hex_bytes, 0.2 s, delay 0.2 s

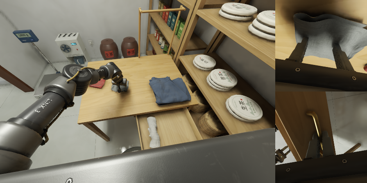R 250 789 24, -12 54 83, 10 84 -53, 8. L -138 684 556, 3 93 37, -100 0 10, 56. Base. Head -9 54. Camera 1503, 0 81 58, 100 0 0

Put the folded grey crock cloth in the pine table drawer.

800800800800800800FFF8BD7997D97EF80F7D27E2800800800800800
